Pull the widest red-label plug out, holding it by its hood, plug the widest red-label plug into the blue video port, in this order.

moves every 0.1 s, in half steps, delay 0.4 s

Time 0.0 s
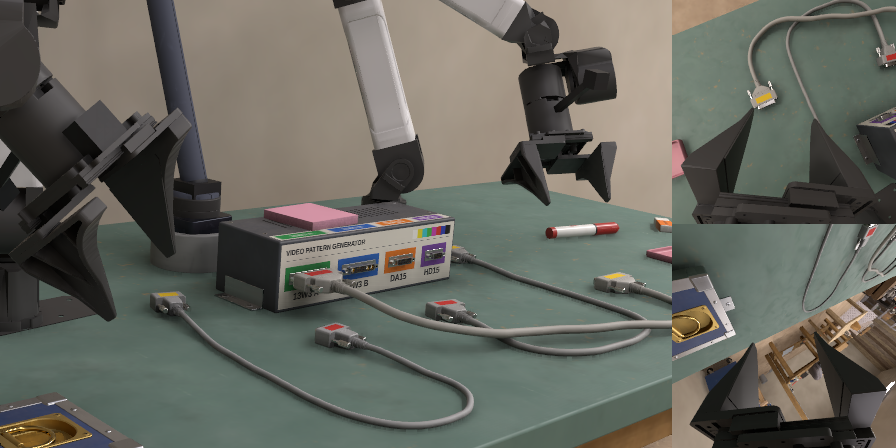C512 R468559448570571506544451575075 L579562581517583447402507480075

hold
R503500503
R506498507502504501500
R515496519505508505500
R525496537509512510500
R541494562510512516500
R556496588511512522500
R565496608512510526500
R570500623511506528500
R575506634511504530500
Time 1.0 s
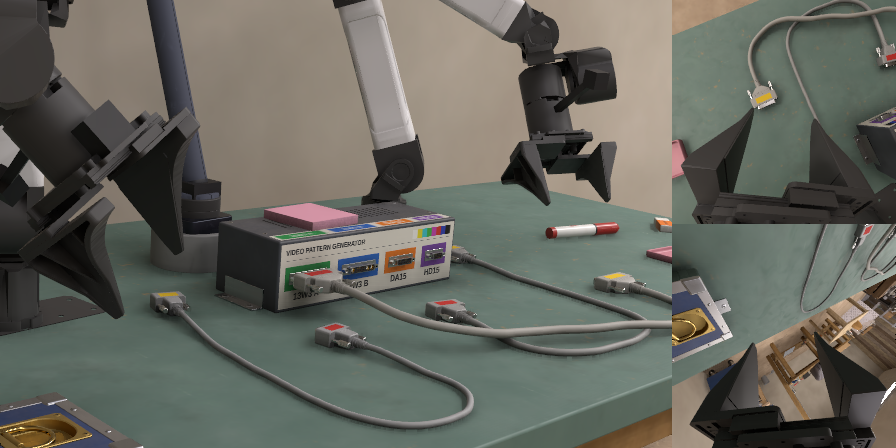C512 R471558450569572506546450573075 L579562581517583447402507480075

R576512640508502533500
R579520642506502534500
R580526639502504534500
R579530635498510533500
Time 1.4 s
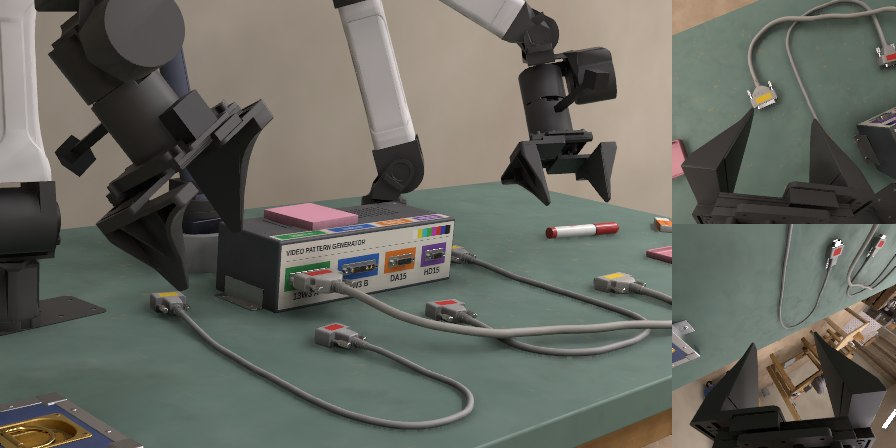C512 R482557469561578513547451573075 L579562581517583447402507480075

R582534631496514534500
R586532621491520531500
R591524614488528526500
R585522599486534520500
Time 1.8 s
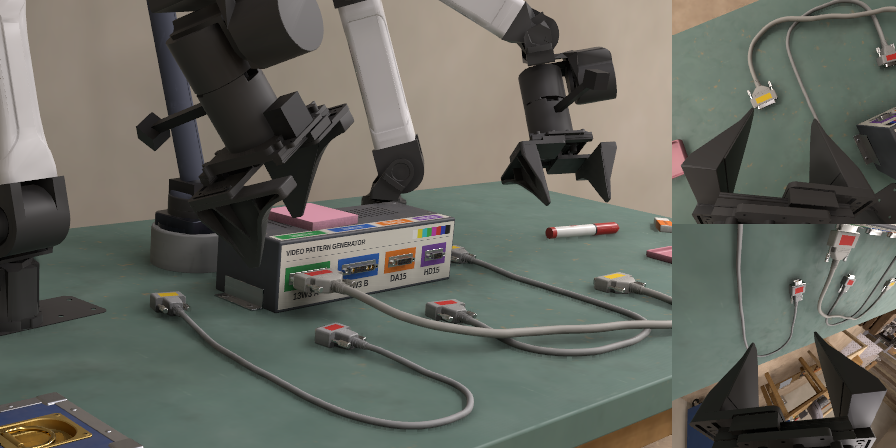C512 R493559492547586521546456577075 L579562581517583447402507480075

R573524583486538518500
R558524564487538515500
R546522547489536513500
R536516532
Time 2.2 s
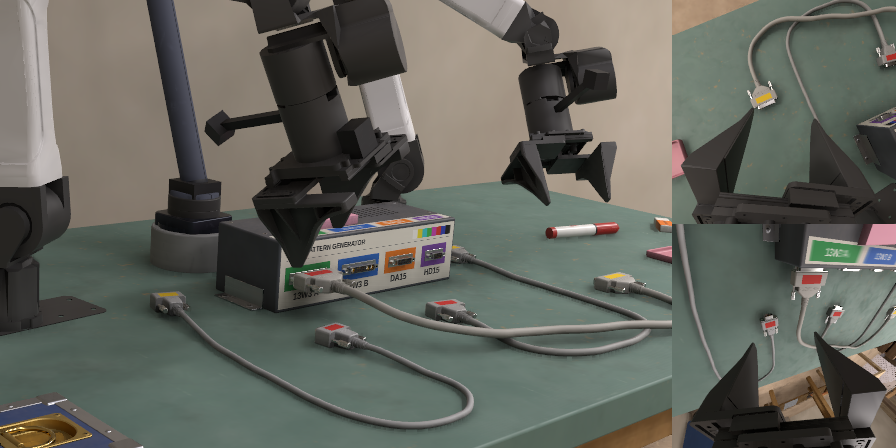C512 R502564512533593518553466577075 L579562581517583447402507480075

R527510520493522506500
R519506512
R514502507
hold
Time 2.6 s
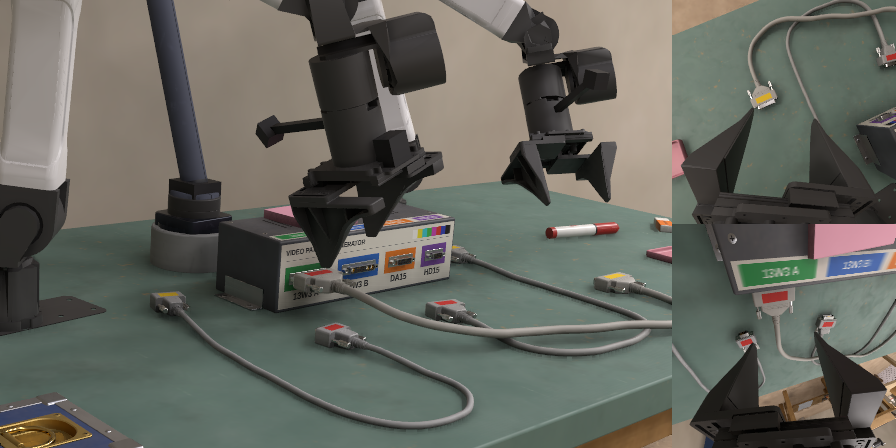C512 R509568521528595510564473572075 L579562581517583447402507480075

hold
R507500503
R499508506496504507500
R486522511493504516500
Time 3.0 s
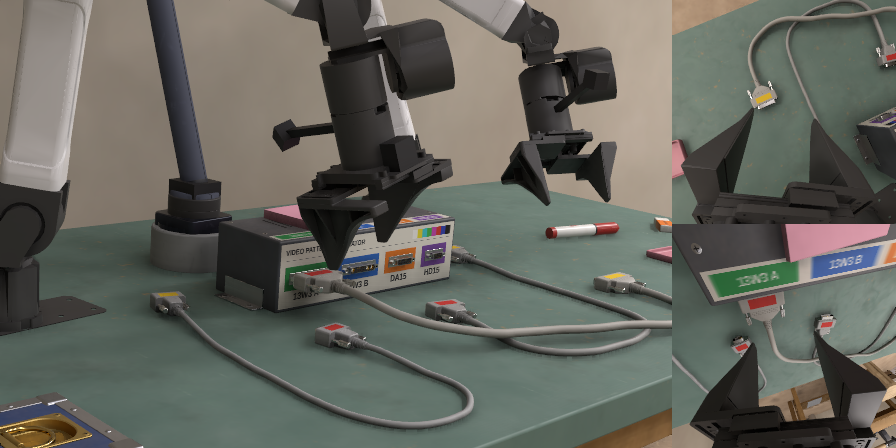C512 R510569522527596508568475569075 L579562581517583447402507480075

R455552517491506531500
R429576523487506542500
R438572525487510542500
R454558523486512538500
R469544516487514534500
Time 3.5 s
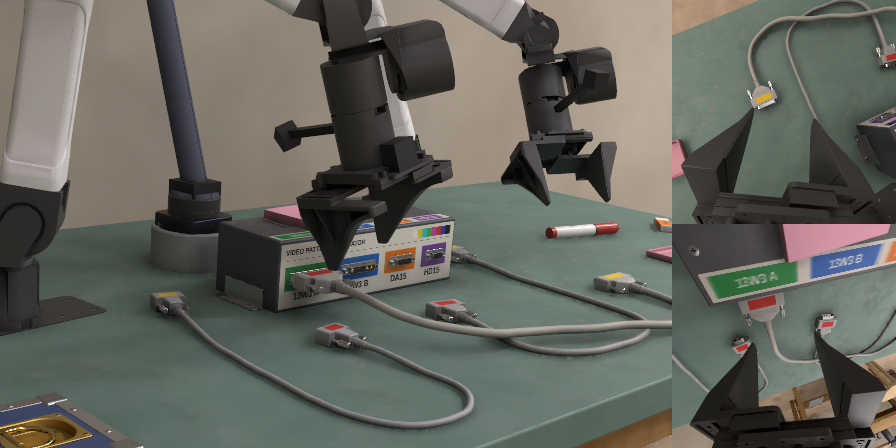C512 R510570523526596507569476568075 L579562581517583447402507480075

R481530508488514528500
R486524503490512519500
R485526499493508512500
R484524500
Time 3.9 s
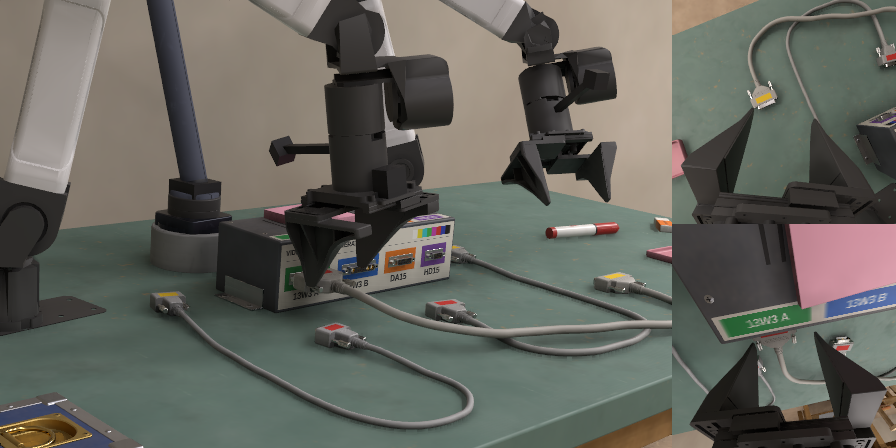C512 R503579527509600503573491568075 L579562581517583447402507480075

R485522499
hold
hold
R489518498495502505460
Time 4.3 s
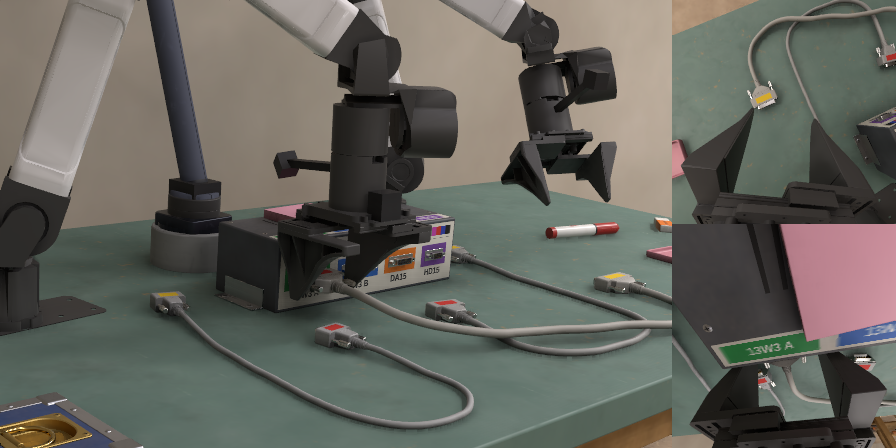C512 R501582528501600499576500565075 L579562581517583447402507480075

R491518498495502505460
R491518498495502505460
R492518500497502505490
R495516497497502503490
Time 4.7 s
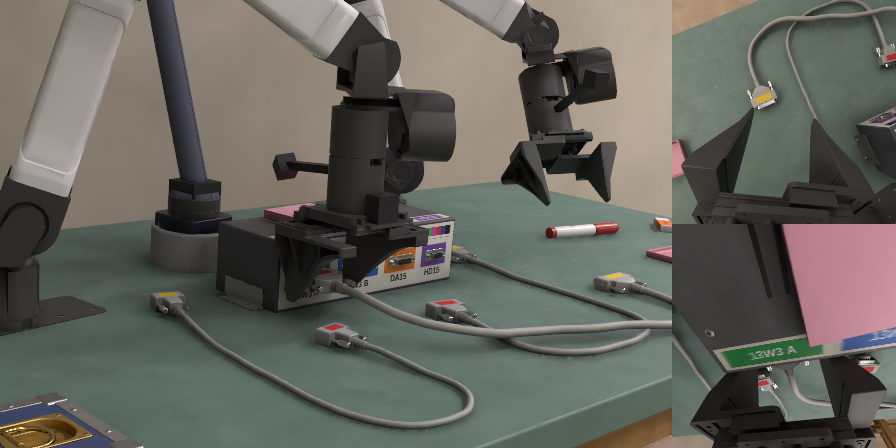C512 R500582528500600499576501565075 L579562581517583447402507480075

R519510485492502492490
R546502471489504480500
R575496451482512469500
R600492437476518458500
R625486421469528446500
R648480403462536435500
R673472387458544426500
R694464372452544417500
R697464367446522418500
R695464370443496423500
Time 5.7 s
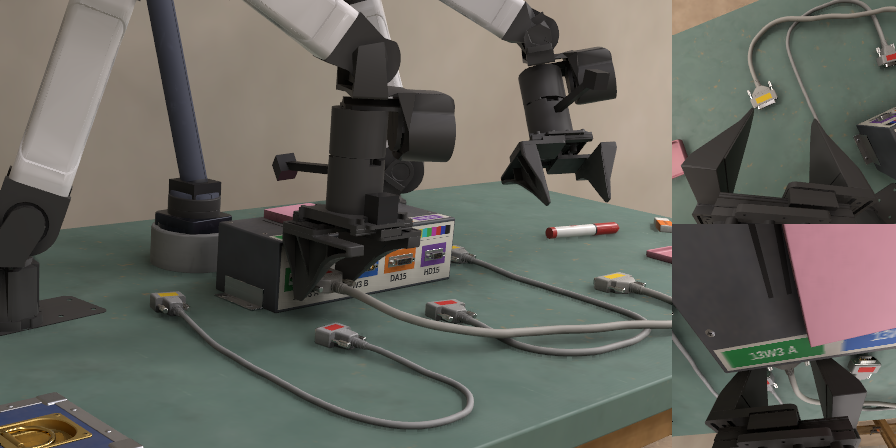C512 R501582527501600499577500564053 L579562581517583447402507480075

R683468379446488428500
R671472388449492434500
R665472389455522432500
R637474412471550439500
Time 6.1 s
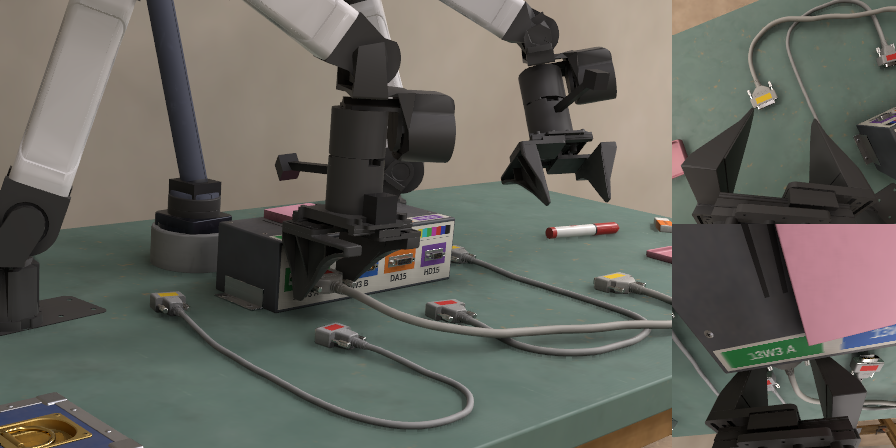C512 R501582526501600498579501561053 L579562581517583447402507480075

R554490469495546470500
R505498505506530490500
R490500511500498502500
R488498509494468510500
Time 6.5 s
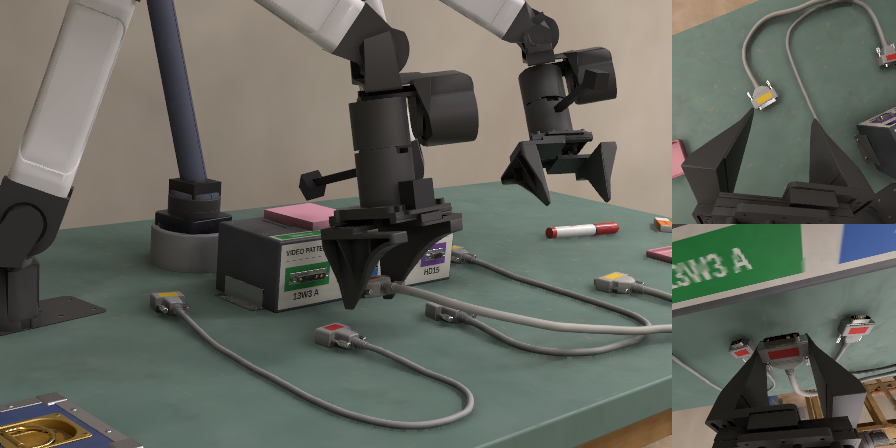C512 R519580514524595482578492562053 L579562581517583447402507480075

R480496513495458514500
R472498519499464515500
R476498522508496508500
R486498520514528499500
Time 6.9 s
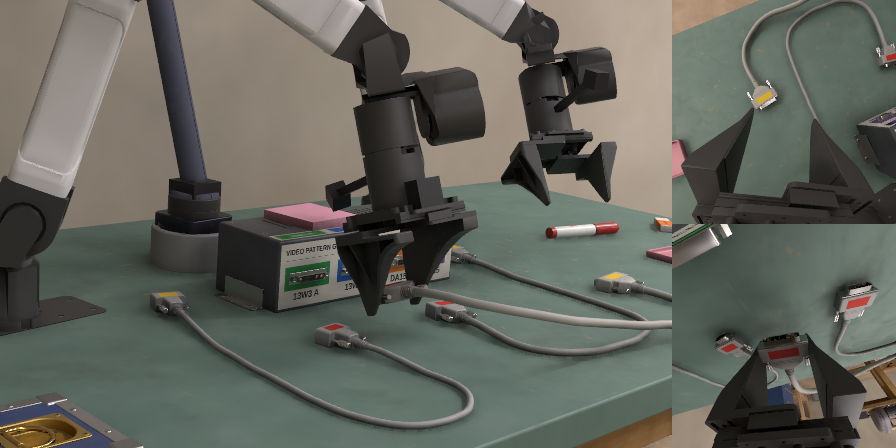C512 R519581514525595481582490556053 L579562581517583447402507480075

R493496516515538494500
R496496511
hold
hold
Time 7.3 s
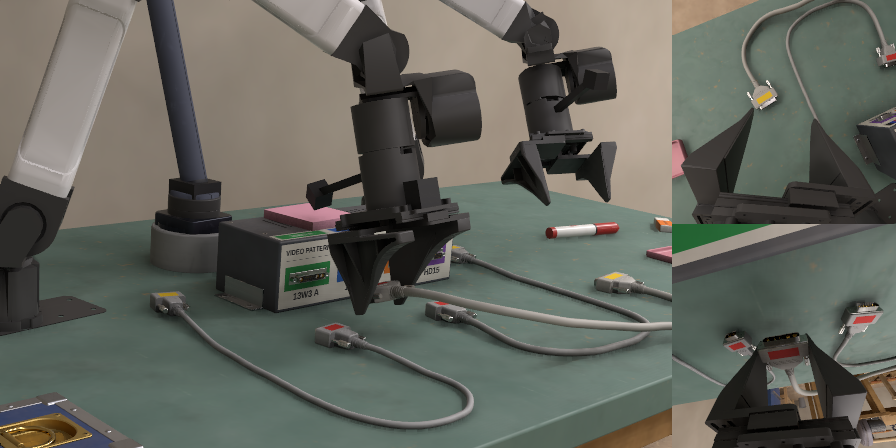C512 R516581516521596483577494564053 L579562581517583447402507480075

hold
R512490516503504497500
R517492527505500503500
R526494549508494506500
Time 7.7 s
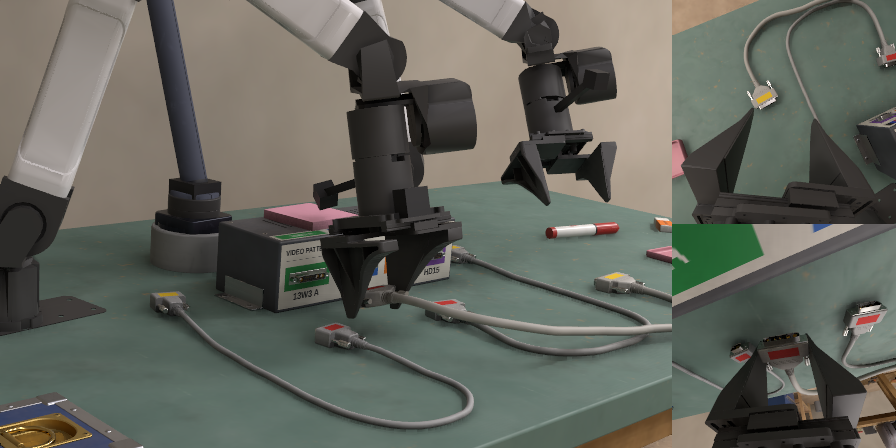C512 R515582516519597484584493553053 L579562581517583447402507480075

R533496570509488510500
R531500587511484512500
R518500592510482514500
R503500583510484516500
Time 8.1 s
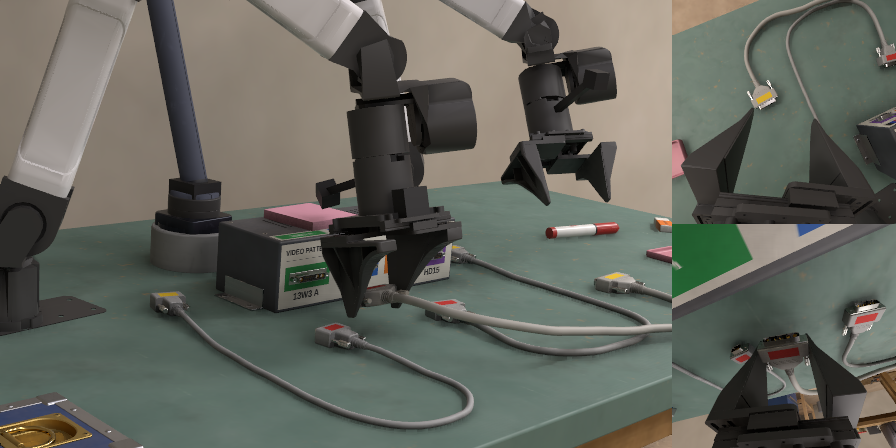C512 R515582518518597484584493553053 L579562581517583447402507480075

R496498571510488518500
R491498558510492518500
R490500545508496519500
R490502537508498517500
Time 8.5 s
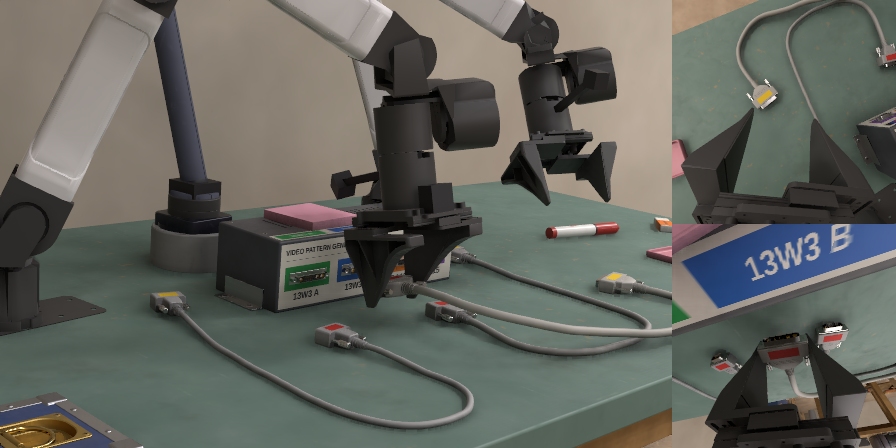C512 R520582529515598489580495560053 L579562581517583447402507480075

R491500533507498513500
R494500528
hold
R501500520
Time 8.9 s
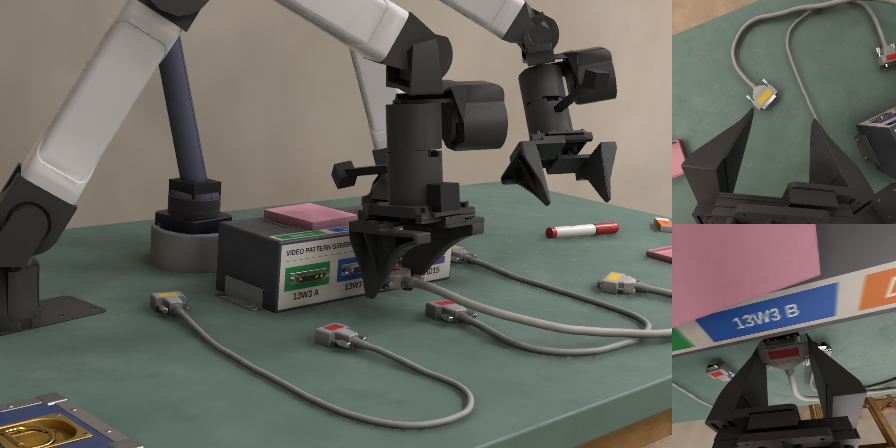C512 R519582534508599492577499563053 L579562581517583447402507480075

hold
hold
hold
R503506522511496504500
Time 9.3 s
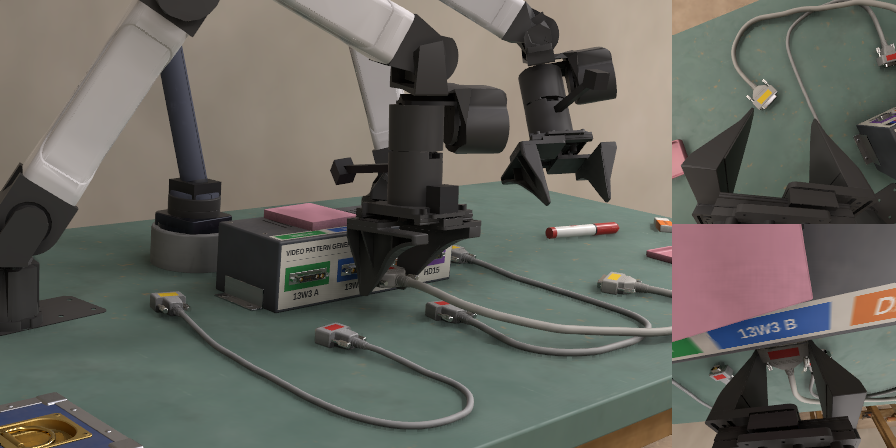C512 R517582536504600493577501564053 L579562581517583447402507480075

R499510529516494507500
R487510534519498512500
R477506534520500516500
R476504528518494514500
R476502520513488513500
R490506517510496508500
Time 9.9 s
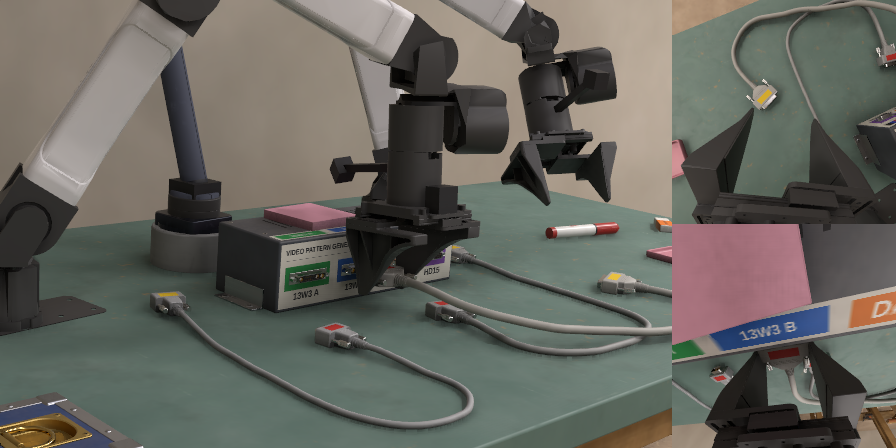C512 R517582537503600495577501564053 L579562581517583447402507480075

R502508516509506504500
R501510514507502503500
R499512513507494503500
R497512513507492503500
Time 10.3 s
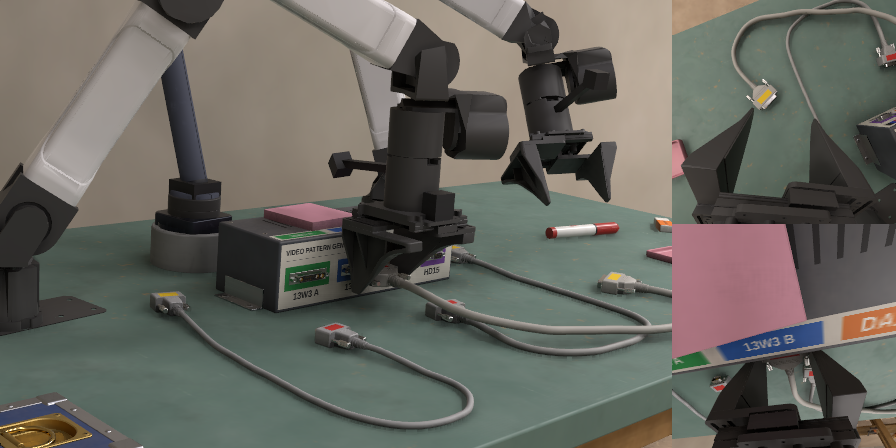C512 R515582540499600501576500564053 L579562581517583447402507480075

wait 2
R477498526509494510500
R456486539510494516500
R429480558515492527500
R403474576521492536500
R378468593528494547500
R353462609532496558500
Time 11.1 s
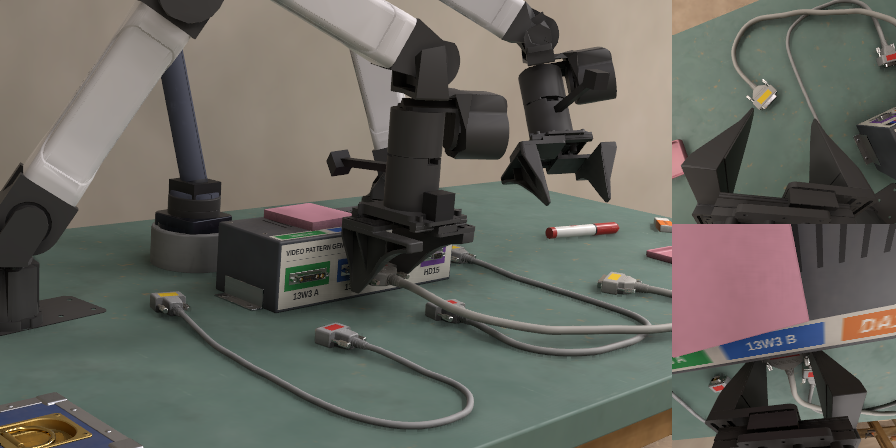C512 R515582540499600502576499565053 L579562581517583447402507480075

R330454623538498567500
R308448634543498578500
R286438647547500587500
R268430658553498594500
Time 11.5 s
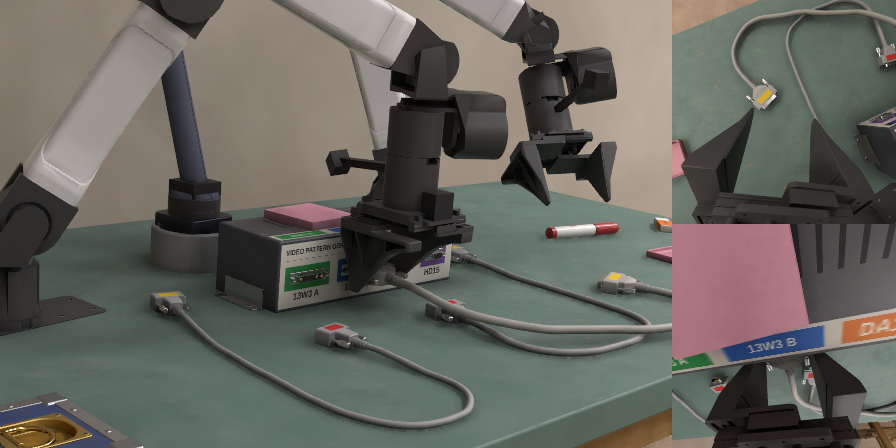C512 R513582541498600502576501565053 L579562581517583447402507480075

R267428660559480593500
R267426660563462592500
R270426657564458590500
R270426655563462592500
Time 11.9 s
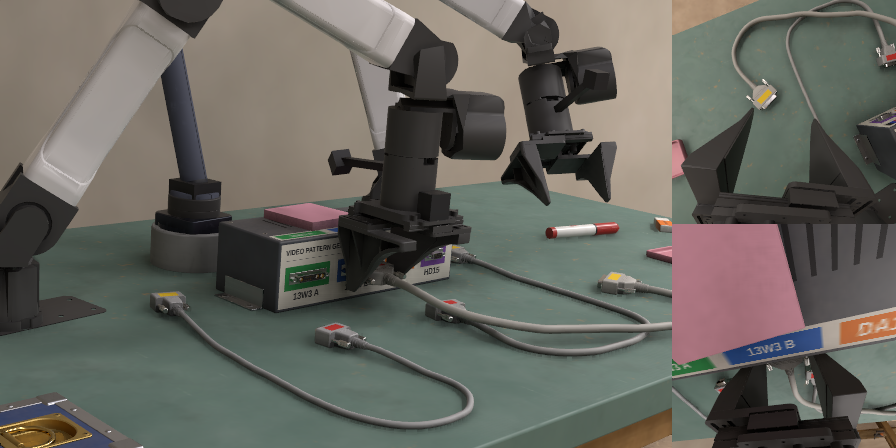C512 R512582541496600502579502562053 L579562581517583447402507480075

R270426655558482595500
R273426652554498596500
R291434640547500587500
R314444626543500578500
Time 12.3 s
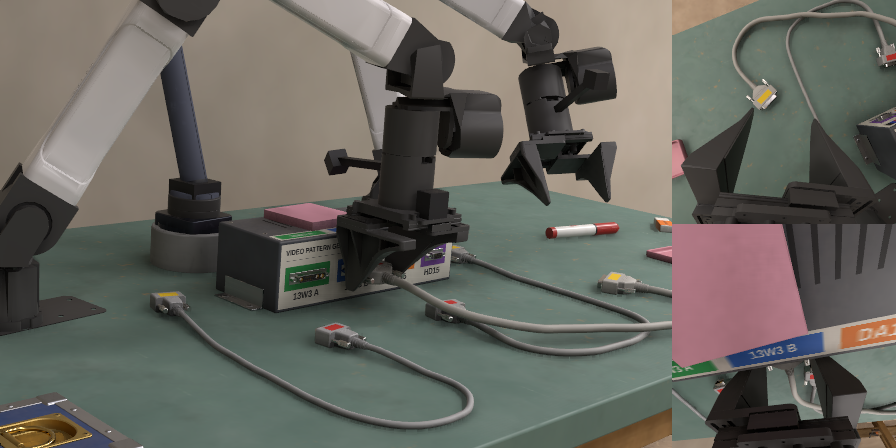C512 R512582542497600502575501566053 L579562581517583447402507480075

R338454612538496567500
R361464599534494556500
R384470583527492545500
R407478569523492536500
R432484551516492525500
R459488534510494514500
R485494516503496505500
R512496499497500495500
R530496487493502487500
R545494475490504482500
R545494473487504480500
R543494475
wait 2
R521494495493500489500
R506492507497498497522
R502492510
R503492512500498498500
hold
R504490507501498496500
R509482504504498491500
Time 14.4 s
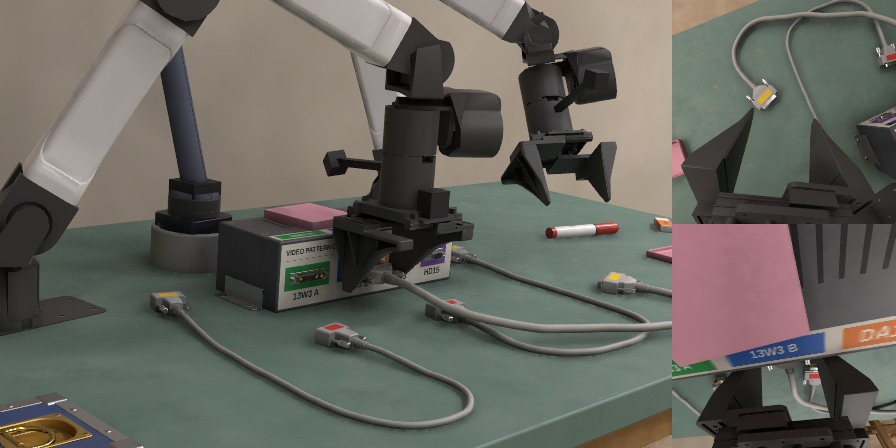C512 R514582540500600500576500565075 L579562581517583447402507480075

R512468499507496484500
R522438491510496473500
R532406480514496464500
R543380465516496455500
R556370452518500453500
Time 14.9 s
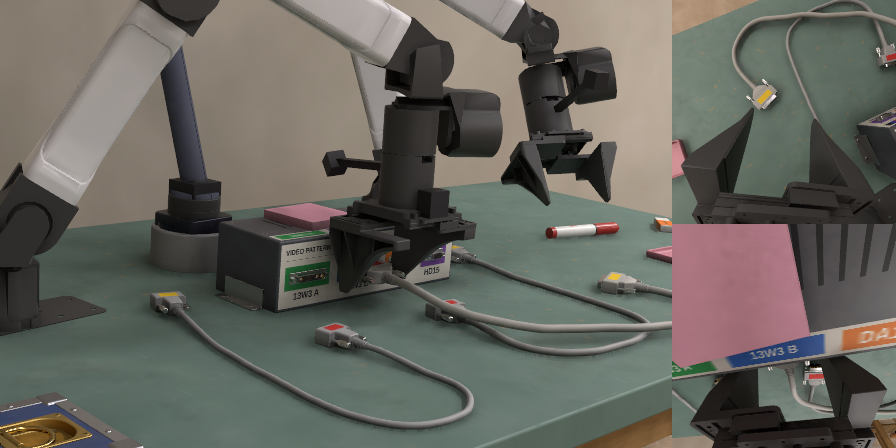C512 R514582541500600500576500565075 L579562581517583447402507480075

R554388450515500457500
R544416459513498466500
R531444476
hold
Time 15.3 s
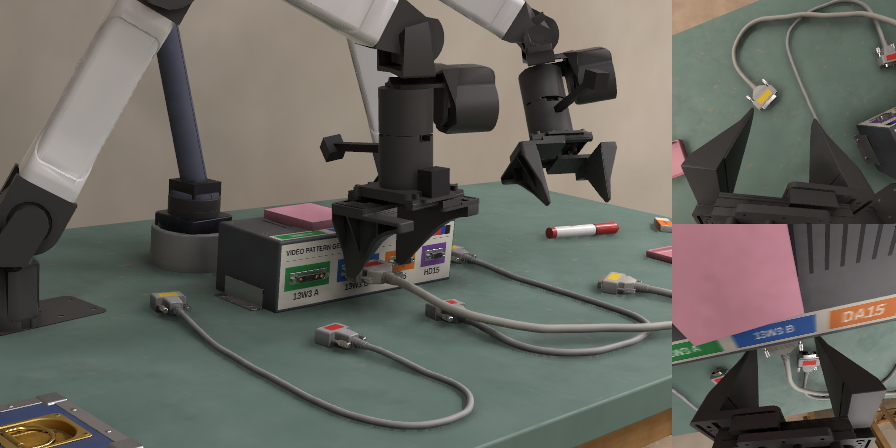C512 R518572538514599504575487565075 L579562581517583447402507480075

hold
hold
hold
hold
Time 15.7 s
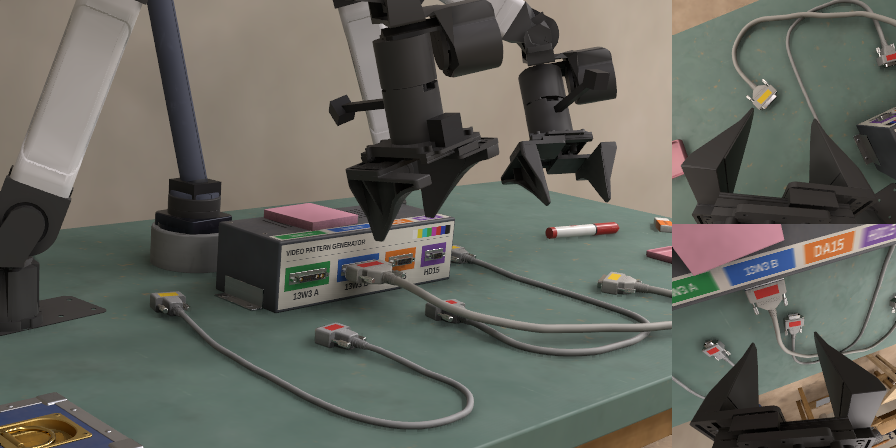C512 R523563531526596508574475562075 L579562581517583447402507480075

hold
hold
hold
hold
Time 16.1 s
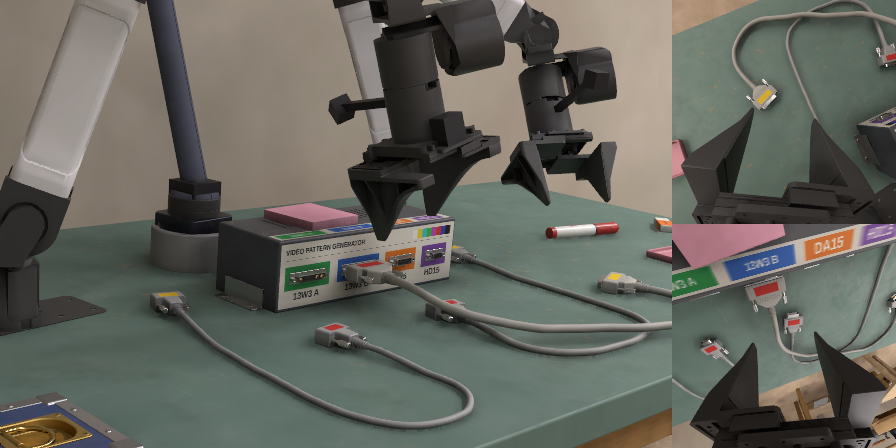C512 R523562531526596509573474563075 L579562581517583447402507480075

hold
hold
hold
hold
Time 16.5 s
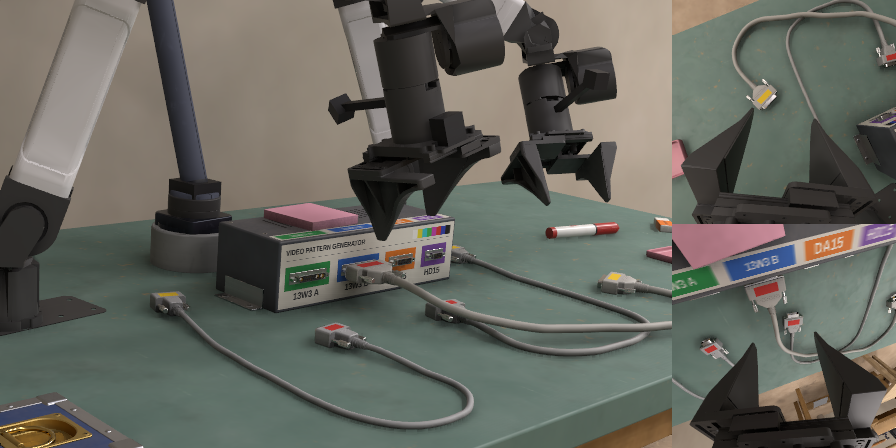C512 R523562531526596509573474563075 L579562581517583447402507480075

hold
